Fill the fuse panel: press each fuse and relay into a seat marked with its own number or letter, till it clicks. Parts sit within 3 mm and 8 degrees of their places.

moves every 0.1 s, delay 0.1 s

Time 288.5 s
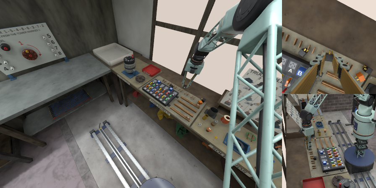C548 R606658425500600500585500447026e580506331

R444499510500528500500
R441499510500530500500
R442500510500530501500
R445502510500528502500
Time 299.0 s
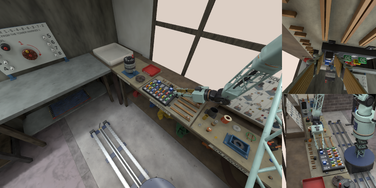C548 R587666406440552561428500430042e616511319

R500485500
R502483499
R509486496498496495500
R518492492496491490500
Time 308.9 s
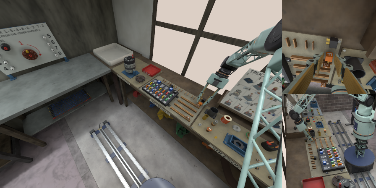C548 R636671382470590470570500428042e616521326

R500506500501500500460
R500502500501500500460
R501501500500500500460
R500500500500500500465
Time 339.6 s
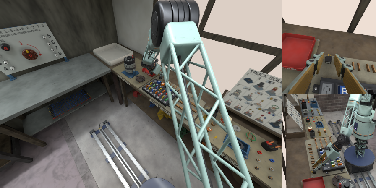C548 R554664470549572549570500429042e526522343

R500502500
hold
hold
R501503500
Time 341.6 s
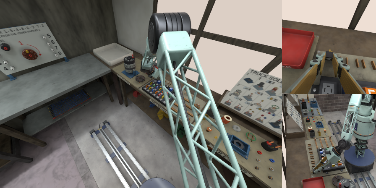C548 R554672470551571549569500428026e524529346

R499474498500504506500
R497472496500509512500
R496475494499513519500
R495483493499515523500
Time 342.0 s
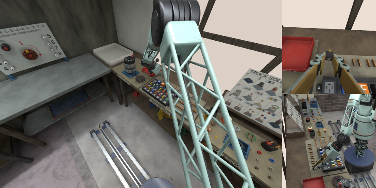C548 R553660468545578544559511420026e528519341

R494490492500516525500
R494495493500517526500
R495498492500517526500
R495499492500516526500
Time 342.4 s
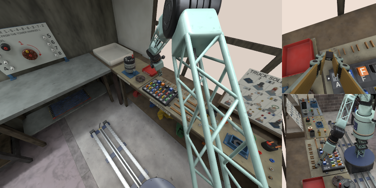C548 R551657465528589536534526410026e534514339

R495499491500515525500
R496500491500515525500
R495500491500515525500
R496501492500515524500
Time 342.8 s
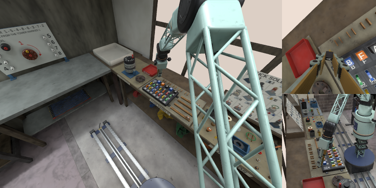C548 R549657461502594534498534406026e547509336

R496500492500515523500
R496501491500514523500
R496501491501513522500
R496501492501513522500
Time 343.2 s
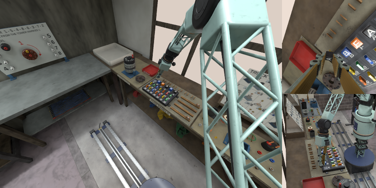C548 R547657458483592536471530409026e555507335

R496502492500513521500
R496502492500513521500
R495502491500513522500
R495503491500513522500
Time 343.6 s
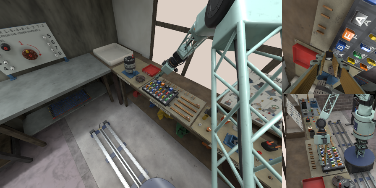C548 R545658454463582543443516420026e565506333

R496504491501513520500
R496505492501511518500
R498506495500507512500
R499507498500503506500
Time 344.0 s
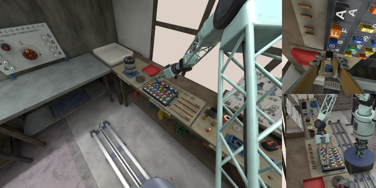C548 R544659451453572551429503430026e570507333

R499505499
hold
R500500500
hold
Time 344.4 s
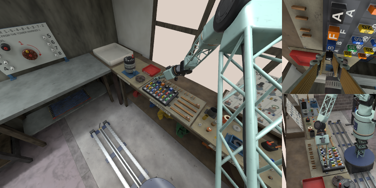C548 R543661451451570551428500431026e572509334

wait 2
R500501500
R499502500
R499505500
R500507500
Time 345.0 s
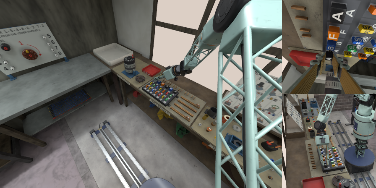C548 R543661451451571551428500431026e571509335

R500509500
R500509500
R500512500
R500513500
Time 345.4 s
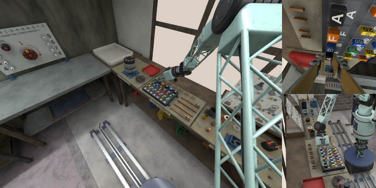C548 R543664451451570551428500431026e572511336

R500515500
R499516500
R499516501
hold
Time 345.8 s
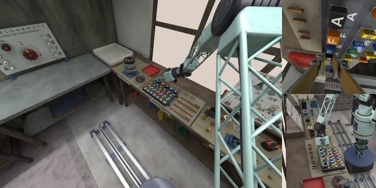C548 R543665451450569552428500430026e572513337

hold
R499506500
R499500500498500499515
R499499500
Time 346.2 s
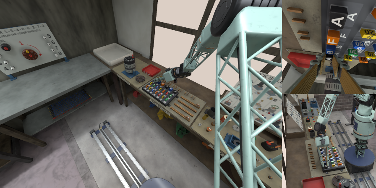C548 R543665451450570552428500430026e572512336

hold
hold
R500499500
R500494500
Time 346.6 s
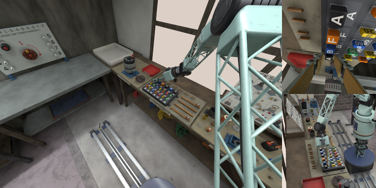C548 R543665451451571551428500430042e572512336

R500487500
R500477499
R499469498500500499540
R493461494498500498540
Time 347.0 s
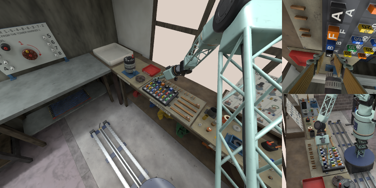C548 R543658450451571551428500431042e571506332

R486459489496500496540
R478459483494500494540
R474462478492500492540
R474469477491499492500
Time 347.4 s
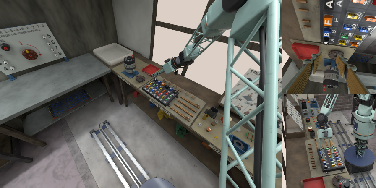C548 R538643446455575548428501431065e565494324

R476477480492499493500
R485489488494499496500
R492496494497499498500
hold
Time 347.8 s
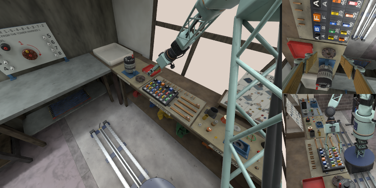C548 R528632438462584540428501431090e554484315

hold
hold
hold
hold
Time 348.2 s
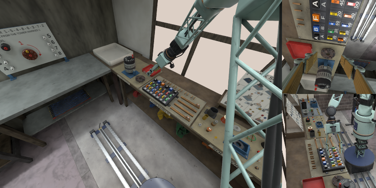C548 R528632438462584539428501430090e554484315

hold
hold
hold
hold
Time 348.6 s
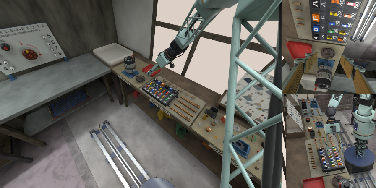C548 R528632438462584539428500430090e554484315

hold
hold
hold
hold
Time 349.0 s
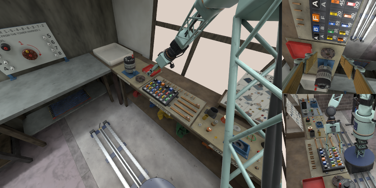C548 R528632438462584539428500430090e554484315

done
